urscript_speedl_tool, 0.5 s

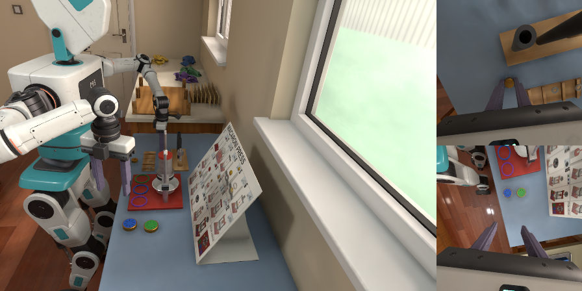R -252 519 625, 0 100 0, 98 0 -20, 68. L -233 772 1294, 0 100 0, 7 0 -100, 26. Base. Camera 786, 4 49 87, 100 -9 0

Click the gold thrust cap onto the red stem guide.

speedl(in_tool([0.000, 0.000, 0.000, 0.00, 0.00, 0.00]), a=5) # right
rq_move(120) # right
speedl(in_tool([-0.020, 0.040, -0.064, 0.00, 0.00, 0.00]), a=5) # left
rq_move(255) # left
set_base([0.000, 0.000, 0.000])
